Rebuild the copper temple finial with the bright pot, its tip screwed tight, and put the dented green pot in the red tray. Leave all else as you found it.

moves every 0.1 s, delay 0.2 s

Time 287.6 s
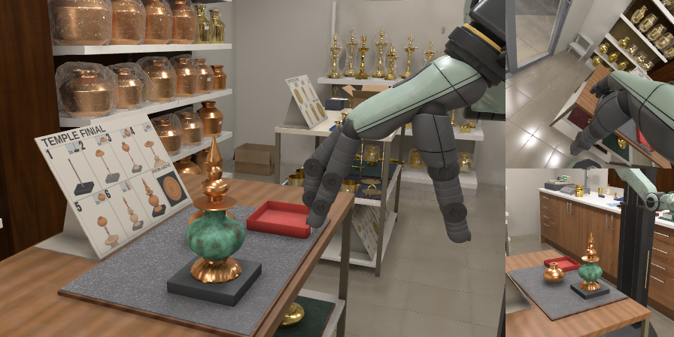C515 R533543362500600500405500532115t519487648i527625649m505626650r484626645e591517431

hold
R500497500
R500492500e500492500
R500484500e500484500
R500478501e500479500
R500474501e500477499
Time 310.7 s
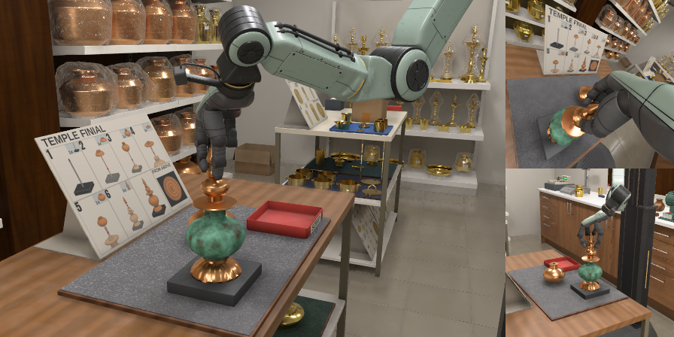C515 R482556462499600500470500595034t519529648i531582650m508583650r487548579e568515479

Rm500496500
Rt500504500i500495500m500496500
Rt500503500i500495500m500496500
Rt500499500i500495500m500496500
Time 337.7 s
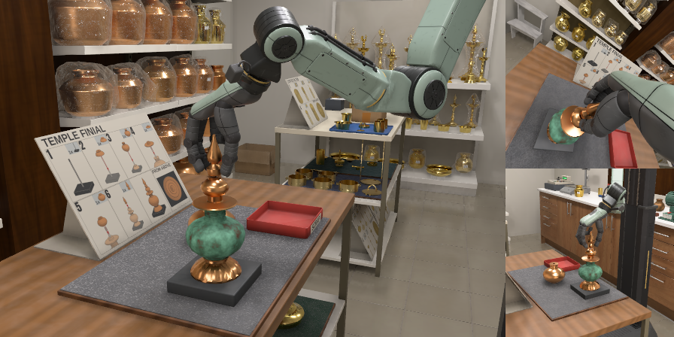C515 R482555462499600499431500572034t519529649i531583650m509583650r487549580e577523486

R500499499501532499500
R501499500501515499500
hold
R501499501500500500500
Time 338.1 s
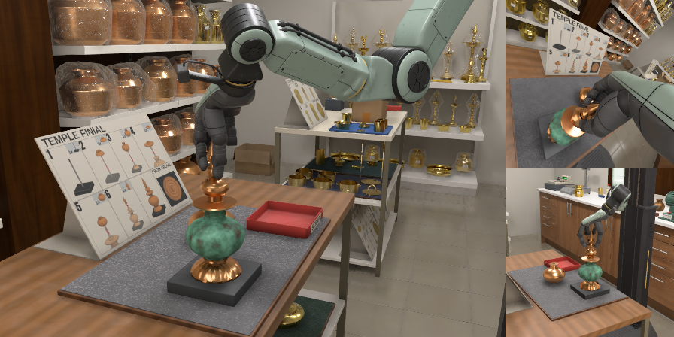C515 R482555462499600500469500595034t519529649i531583650m509583650r487549580e568515479

hold
hold
Rt500504500i500498500m500497500
Rt500506500i500496500m500495500
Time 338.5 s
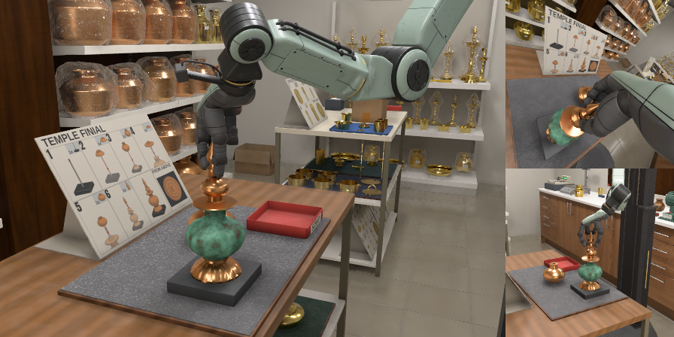C515 R482555462499600500469500595034t519529649i531583650m509583650r487549580e568515479

hold
Rt500502500i500496500m500495500
Rt500500499i500496500m500495500
Ri500496500m500495500
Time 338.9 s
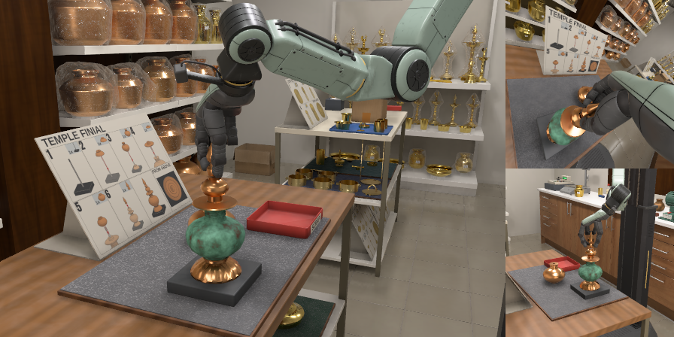C515 R482555462499600500469500595026t520533649i531579650m509577650r487549580e568515479

Ri500496500m499500500
Ri499496500
Rt500500501i499500500m500499500
Rt500505499i499499499m500496499r500500499
Rt501510498i499496499m500494498r500500496
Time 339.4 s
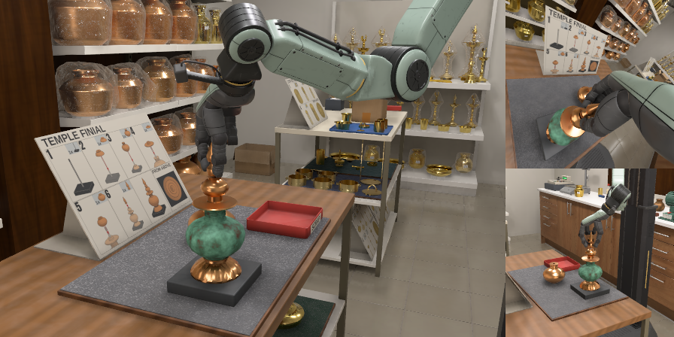C515 R482555462499600500469500595024t519532649i531575650m508575650r487549580e568515479

Rt501511498i499495499m500494498
R500500500500491500500t501508498i500496499m500495498r500500496
R500500500500474500500r500500497
R500500500500462500500t500508498i500496499r500500497
R500500500500459500500r500500497
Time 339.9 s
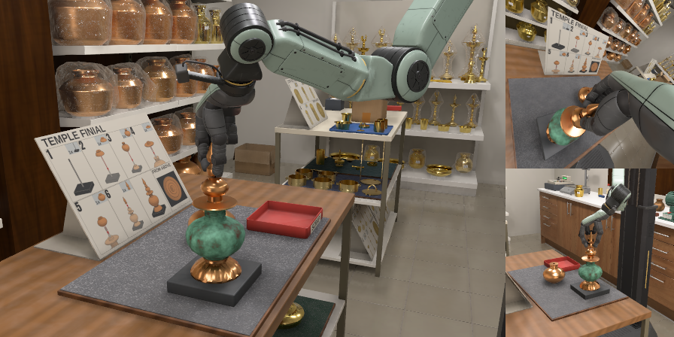C515 R482555462500600500459500591021t520534648i531574650m508574650r487549575e572519481

R500500500500460501500t499509498i499495498r500501497
R500500500500461501500t499510498i499494498m500494498r500501497
R500500500500462500500r500501497
R500500500499463500500
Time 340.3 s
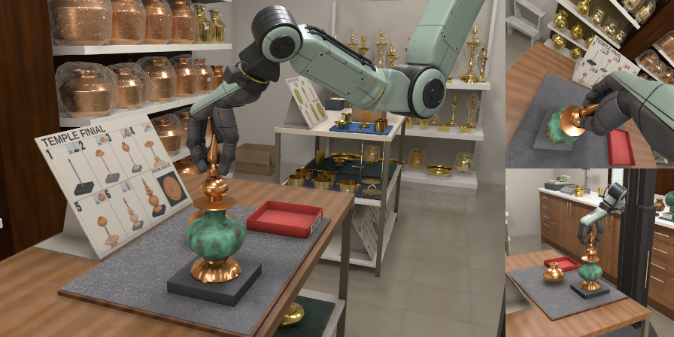C515 R482555462500600500414500550021t521534648i531574650m508573650r487549571e583527491

R500500500499464501500t499510497r500501498
R500500500499465501500r500502499
R501500500499466500500
R500500500499466500500
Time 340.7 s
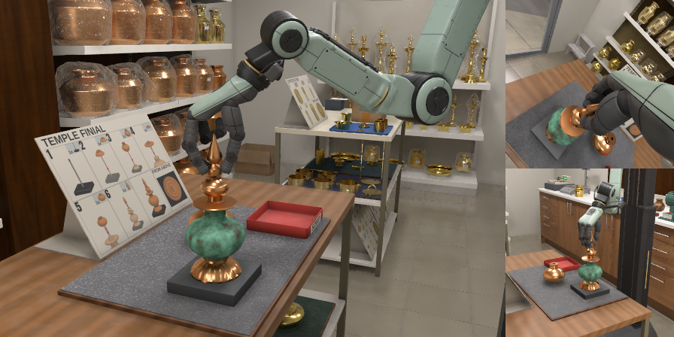C515 R482555462500600501400500496020t521534648i531574649m508573650r487551568e587529499

R500500500499465500500
R500500500499465499500
R500500500500465499500
R501500501500464500500
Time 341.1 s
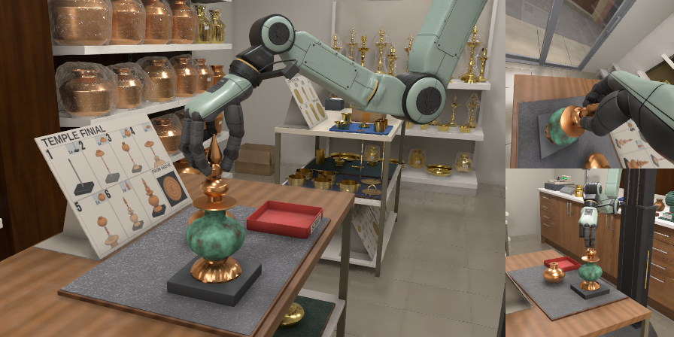C515 R482555462499600500416499446020t520534648i531574649m508573650r487552568e582528503

R501500501500462500500
R500500501500462499500
R500500501500461499500
R500500501500459499500
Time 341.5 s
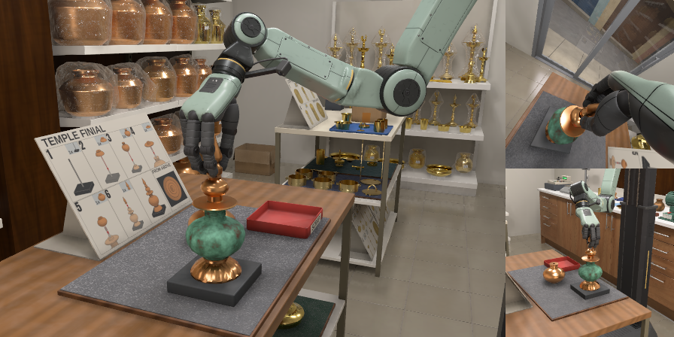C515 R482555462499600500458500409020t521534648i531574649m508573650r487552568e570523504

R500500501500458499500
R500500501501459499500
R500500501501462499500
R500500501501476499500
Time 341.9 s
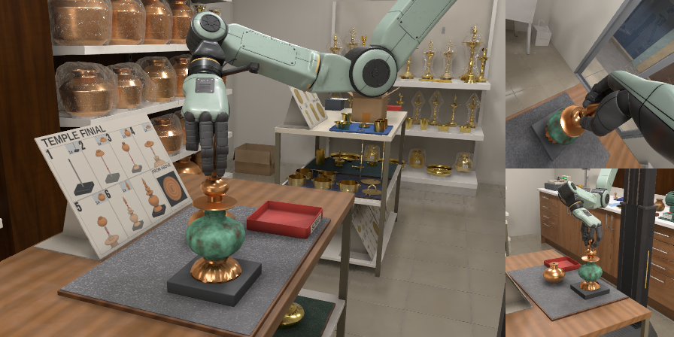C515 R482555462499600499520500402020t521535648i531574650m508573650r487552568e553511502

hold
Rt498510498
hold
R500500501t498507498i499496499m500496498
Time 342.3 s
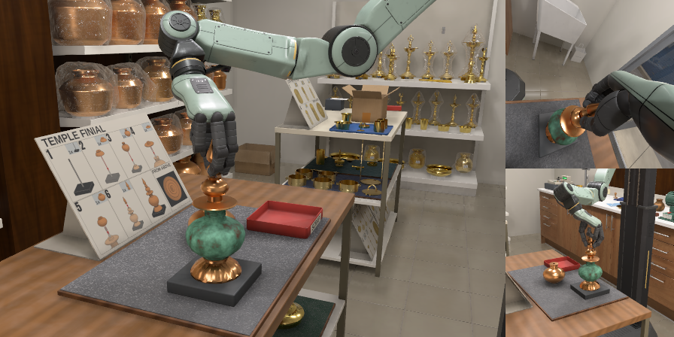C515 R482555462499600500547500412020t521534648i531574649m508573650r487552568e548505500

R500500501500501500500t500503499i500499499m500498499
R500500501500502500500t501500500i500501500m500500499
R500500501500502500500t500499500m500501500
R500500501500505500500t500499500i500501500
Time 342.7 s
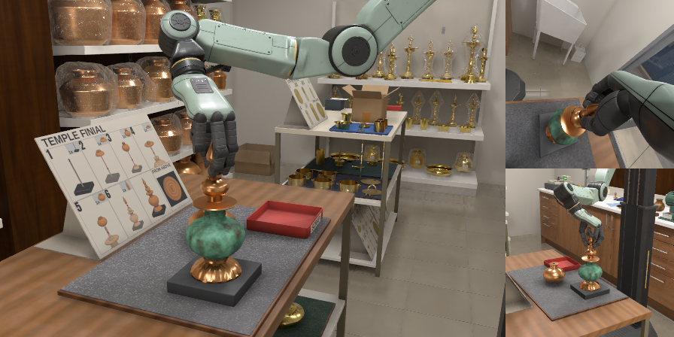C515 R482555462499600500546500411021t520534648i531575649m508574650r487552568e548506500

R500500500500519500500t500499500m500501500
R500501500500534500500t500497500i500503500m500502500
R501500501500540500500t500493500i499508500m500508500r500499503
R501500501500542500500m500510500r500499506
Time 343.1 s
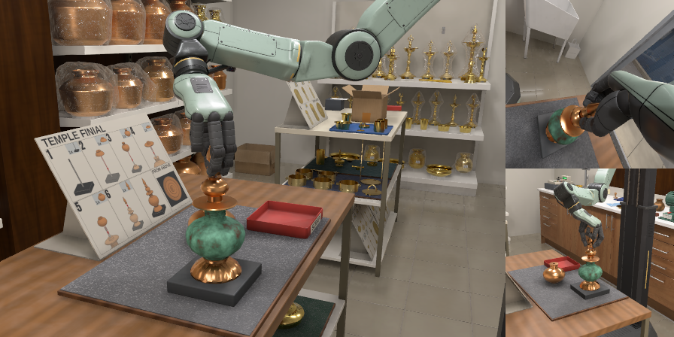C515 R482555462500600500527500404025t520532648i532577650m508576650r487552568e555512503

R501500500499542500500t499497500m500507500r500499506
R501500499499540501500t499500500m500502500r500499506
R500501499500539501500r500498505
R500501499500538500500r500498505
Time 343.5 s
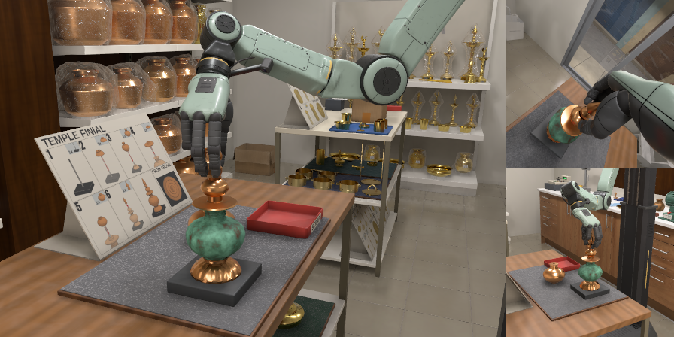C515 R482555462500600500464500407039t520526648i531584650m508585650r487551574e572523504

R501500499500536500500
R501500499501535501500
R500500500501535501500
R500500500500534501500
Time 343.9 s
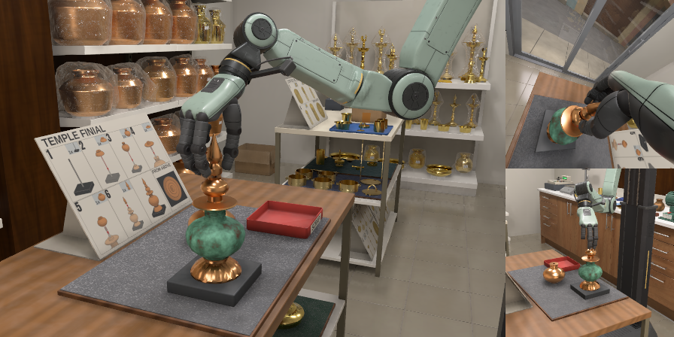C515 R482555462501600499419500441039t519527648i531585650m508585650r487548579e583529502

R500500499500534500500
R500500499501535500500
R500500499501536500500
R500500499501536500500
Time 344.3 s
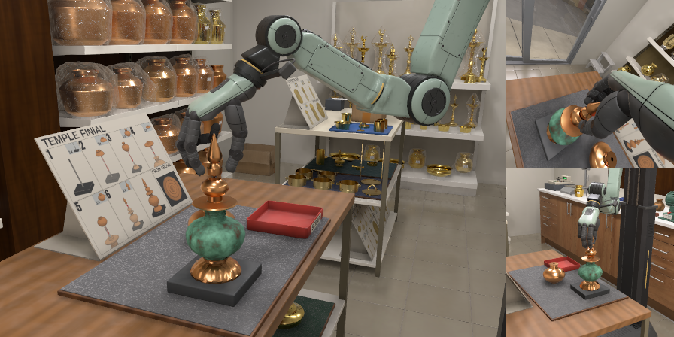C515 R482555462500600499400500490039t519527648i531585650m508585650r487548580e587529498

R500500499501536500500
R500500499501538500500
R499500499501540499500
R499500499501541499500
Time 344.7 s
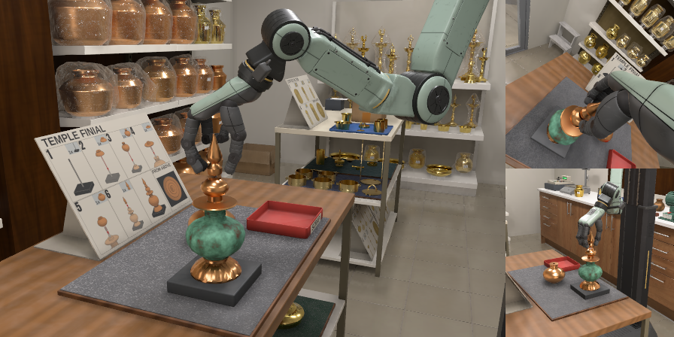C515 R482555462499600499411500545039t519527648i531585650m508585650r487548580e582526491

R500500499501541499500
R500497500501535499500
R500490500501519499500
R501486500
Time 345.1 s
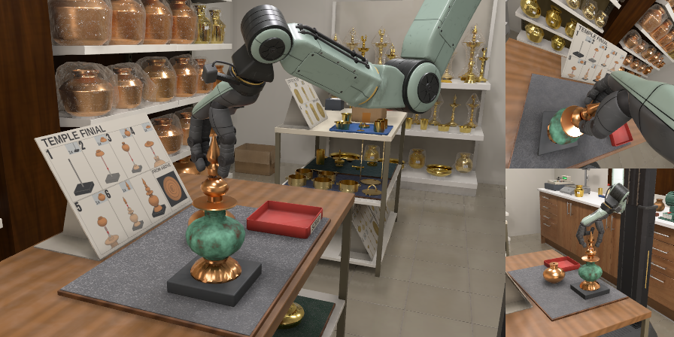C515 R482555462499600499453501588039t519527648i531585650m508585650r487548580e571518481

R502486500
R501489500
R500494500
hold
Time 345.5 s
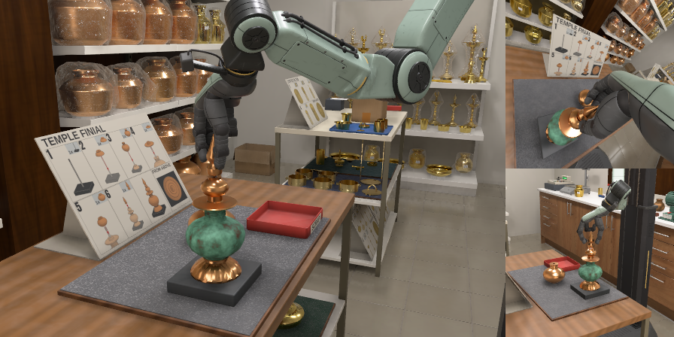C515 R482550462500600500462500592039t519527648i531585650m508585650r487548580e568516479

hold
Rt500502500i500498500m500497500
Rt500504500i500496500m500495500
Rt500504500m500495500
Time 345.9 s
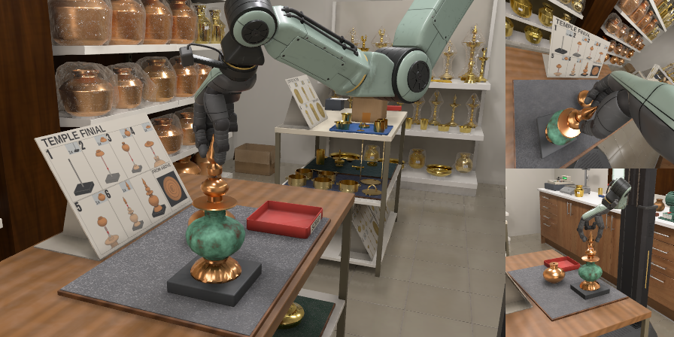C515 R482549462500600500462500592039t519527648i531584650m508585650r487548580e568516479

Rt500504500i500496500m500495500
Rt500503500i500496500m500495500
Rt500503500i500496500m500495500
Rt500499500i500496500m500495500
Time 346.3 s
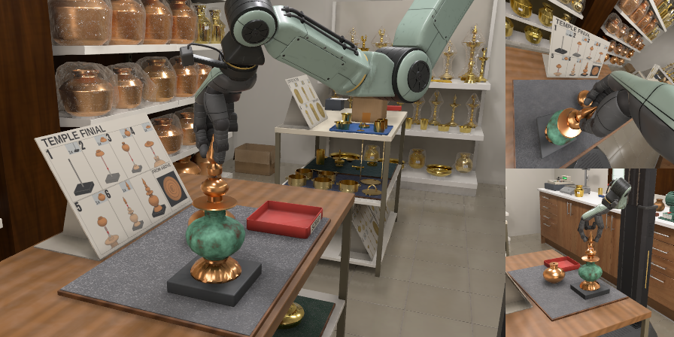C515 R482549462500600500462500592028t520532648i531580650m508578650r487548580e568516479

Ri500496500m500500499
Ri500496500m500500499
Rt500504500i500500499m500497499
Rt500508499i499498499m500495499r500500497
Rt500507499i499499499r500500496
R500500499500493500500i499497500
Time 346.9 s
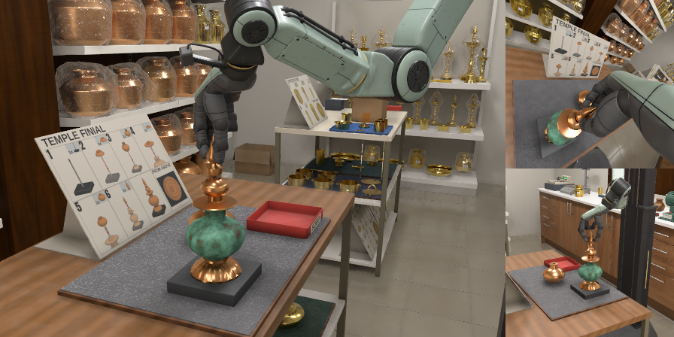C515 R482549462500600500462500592025t520531649i531575650m508576650r487548580e568516479

R500500500500477500500i500497499r500500497
R500500500500464500500t500506498m499495498r500500497
R500500500500459501500t500507498i500497499r500500497
R500500500500458501500t500508498i499496499m500494498r500500497
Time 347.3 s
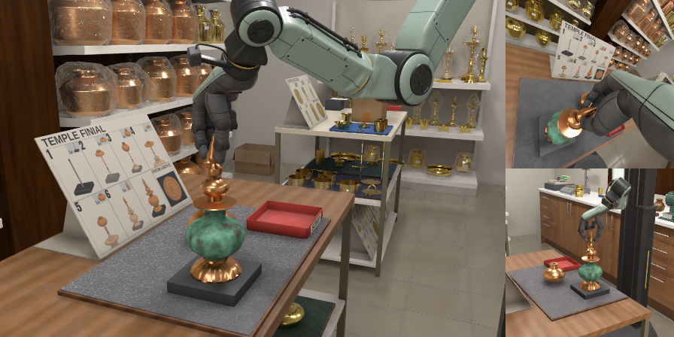C515 R482549462500600500441500581023t520533649i530576650m508575650r487548575e574521484

R501500500500460501500t500509498r500501497
R501500500499462500500r500501497
R500500500499463500500r500501497
R500500500499464500500
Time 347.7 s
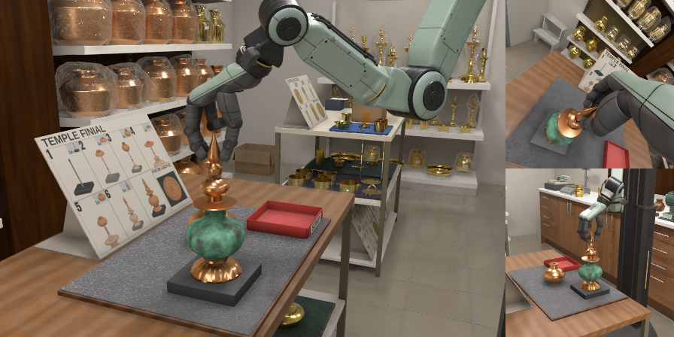C515 R482549462500600501405500531023t520533648i530576649m508575650r487549571e583527493

R501500500499464500500i500496499r500501498
R501500500499464500500
R501500500499465500500r499502499
R501500500500465500500
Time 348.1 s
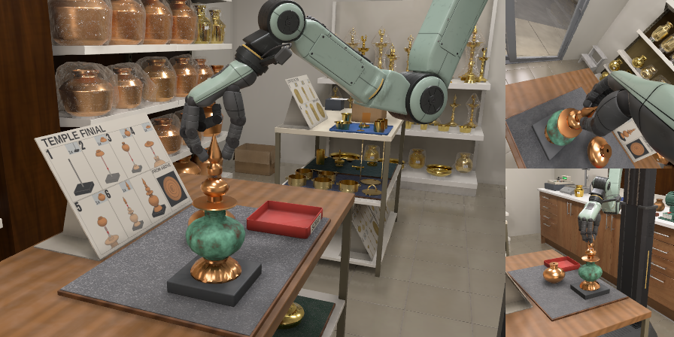C515 R482549462500600500403500476023t520533648i531575649m508575650r487550568e583528500

R501500500500464500500
R501501501499463499500
R500501501499462499500
R500500501500461499500
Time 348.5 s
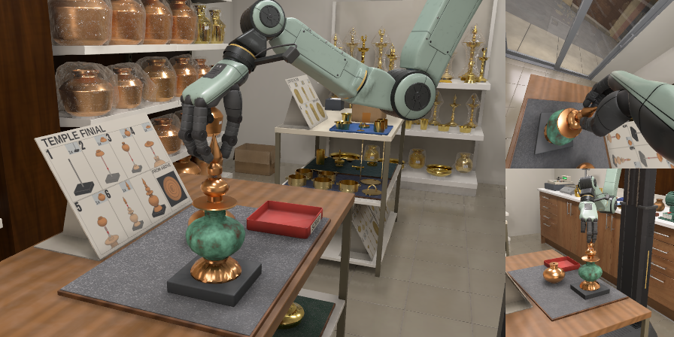C515 R482549462499600501430500428022t520533648i531575649m508575650r486552567e576526503

R500500500500460499500
R500501500500459499500
R500501501500458499500
R500500501500459499500
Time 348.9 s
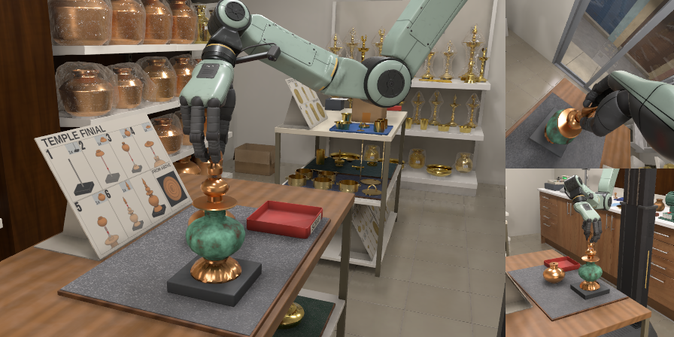C515 R482549462499600500484500401022t520533648i531575649m508575650r486552567e561517504

R500496501501473499500
R500492500
R501489500500499500500
R502489501500500500500t499507499i499498500
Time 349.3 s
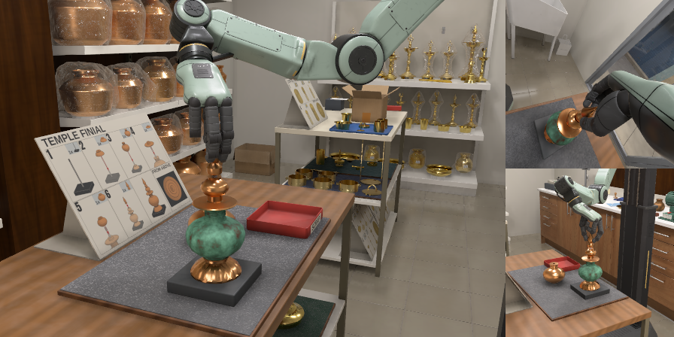C515 R482548462499600500532500405022t520533648i531575649m508574650r486552567e551508502

R501493501t499505499m499495498
Rt499506499
Rt500508498
Rt501507498i500497499
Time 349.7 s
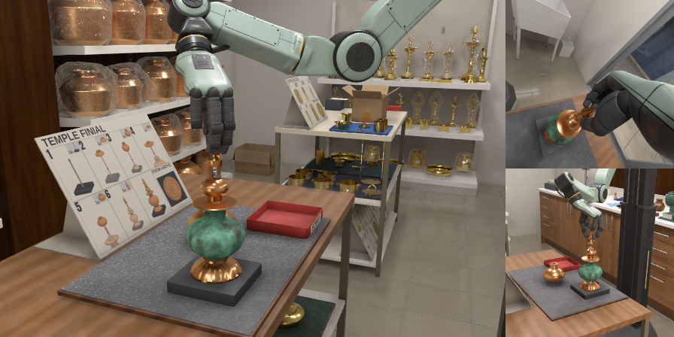C515 R482545462499600500532500405022t519533648i530575650m508573650r486552567e550508502

hold
Rt501506499i500495498m500496499
R499499500502500498500
R498499499504500497500i499495499
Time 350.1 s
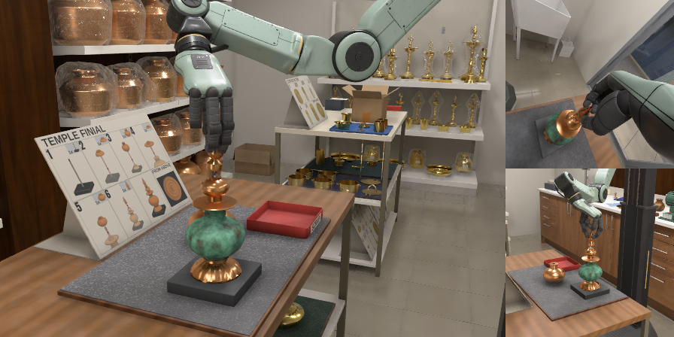C515 R482545462500600500532500405015t519538647i531574650m507571649r486552567e550508502

R498500498505500497500t501504499i499498500
R499501498505500497500t501505499i500499500m500497499
R499500499504500497500i500499500m500497500
R499501499504500497500i500498500
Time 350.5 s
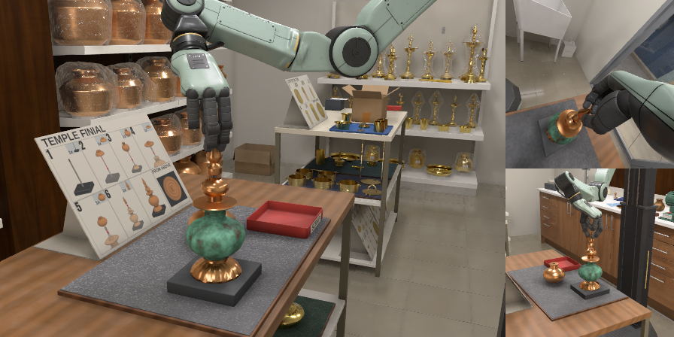C515 R482544462504600506532504405010t520541647i530570649m507568648r486552567e547504499

R498501498505500497500
R498501498505500497500t500501500i500499500m500499500r500499501
R499501499503500498500t500502500r501499502
Rt500504499i500499500m500498500r501499503
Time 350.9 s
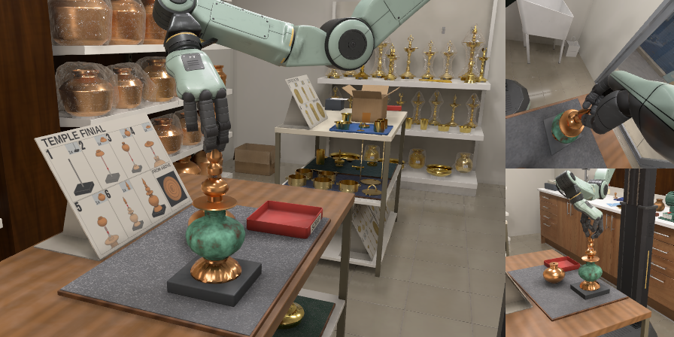C515 R481544461508599512532509406009t520541647i530570649m508568649r486552567e544500497

Rt500505499i500498500
hold
R500502500t500504499r500500499
Rt500501500i500499500m500499500
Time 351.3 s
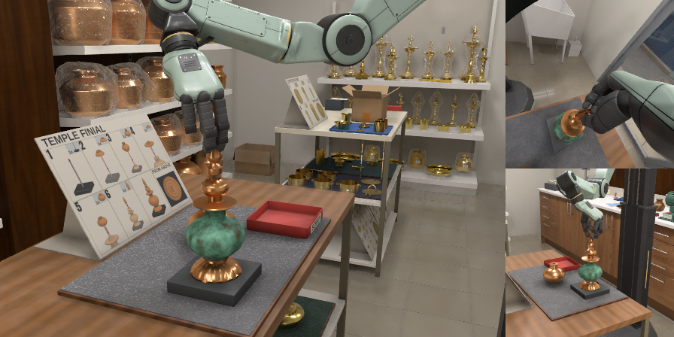C515 R481544461510599514532510406009t520540648i531569649m508567649r487551570e544500497

R501502501498501501500t500499500i500501500m500501500r500500499
R502502502495501503500r500500501
R503501504493501505500t500499500i500502500m500502500r500500501
R503500504492502506500t500499500i500502500m500502500
R504500504492504506500t500497500i500503500m500503500
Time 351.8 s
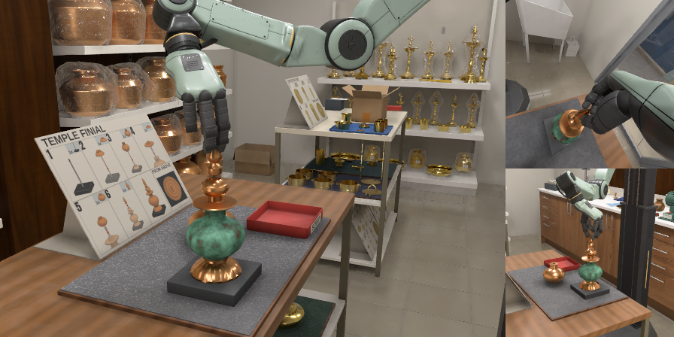C515 R481545462505600508531506405012t520539648i531571650m508569649r487551570e547504499

R503500503495517504500t500493500i500507500m500509500r500499502
R501500501498533502500t500490500i500511500m500514500r500498505
R500500499500541500500t500491500i500510500m500512500r500499506
R500500500500543500500t500495501r500499506
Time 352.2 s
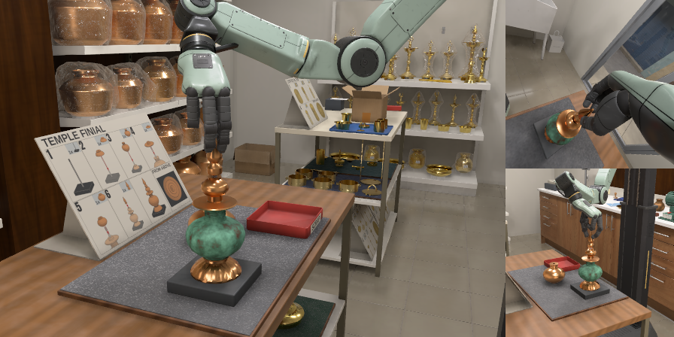C515 R482545462500600500504500400027t520532648i531578650m508578649r487549572e557514503

R500500500500541501500m501502501r500499504
R501503500499529501500r500499503
R500506500499516501500
R499509500500512500500
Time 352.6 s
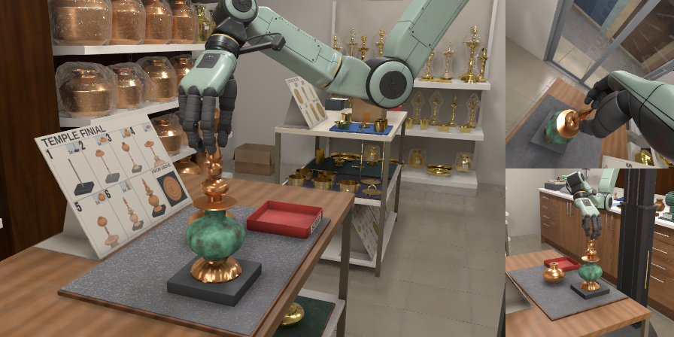C515 R482545462500600500449499414038t520527649i531584650m508585650r487548579e571523504

R500511500501513500500
R500509499500511500500
R501506499500508500500
hold
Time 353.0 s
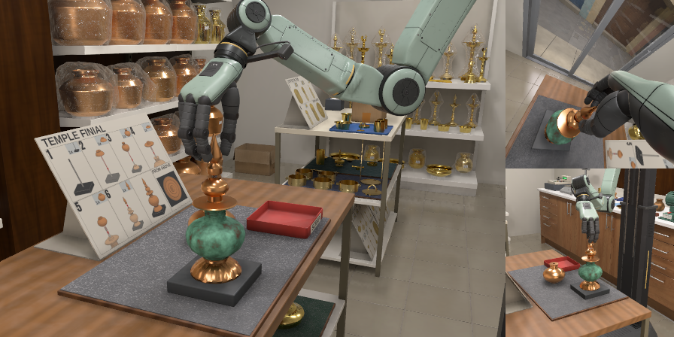C515 R482549462500600500434500425038t520527649i531584650m509584650r487548579e576526503

hold
hold
hold
Rt500503500m500498500
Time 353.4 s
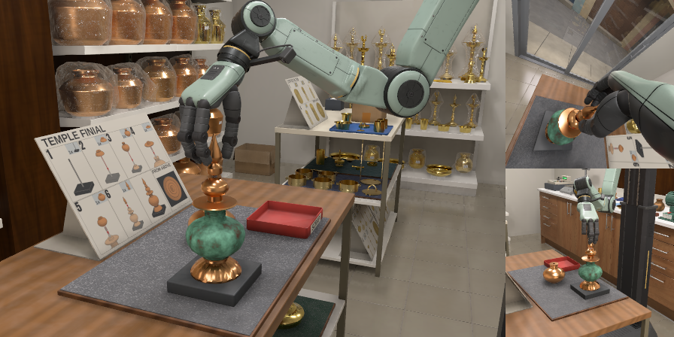C515 R482550462500600500432500427038t520527649i531584650m509584650r487548579e577526503

Rt500507500i500496501m500494500
hold
Rt500506500i500495500m500494500
Rt500505500i500494500m500494500
Rt500500499i500493500m500494500
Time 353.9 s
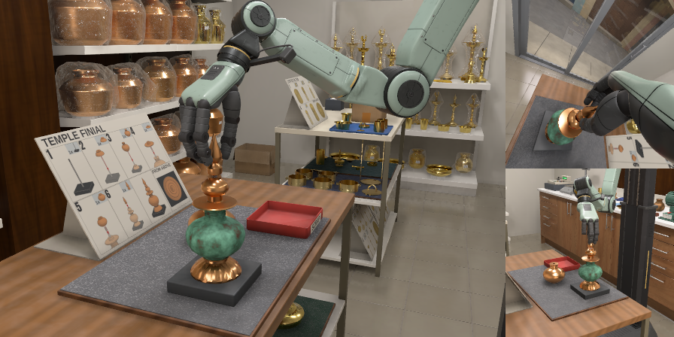C515 R482550462500600500432500427028t520533649i531581650m509579650r487548579e577526503

Rm500499499
R500501500t500504499i500498499m500498499
Rt500509499i500498499m499497499r500501499
Rt501513498i499497499m499495499r500500497
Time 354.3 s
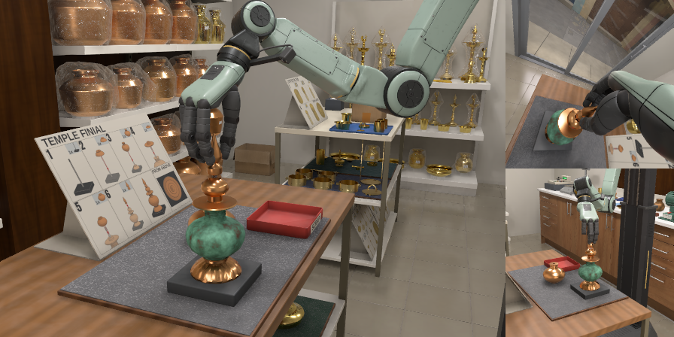C515 R482550462500600500432500427024t520532649i531575651m509576650r487548579e577526503

R500500500500498500500t500510498r500500496
R500500500500485500500i499495499
R500500500500470500500r500500497
R499499500500467500500r500500497
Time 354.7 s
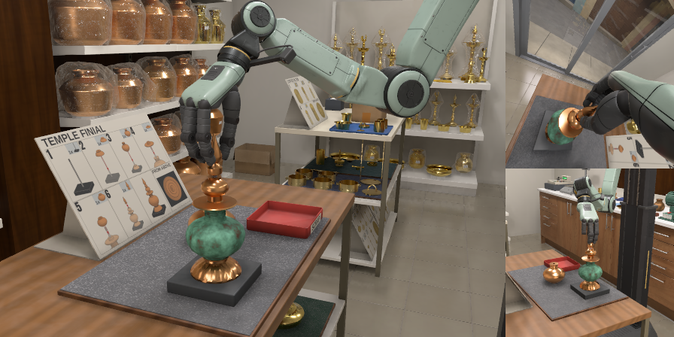C515 R482550462500600500435500424021t520535649i531576650m508575650r487548576e575525504

R500494500500480500500
R501490500t498509497i499495498r500501497
R501487499t498510497i499494498r500501497
R501487500t498512497i499493498m500495498r500501497
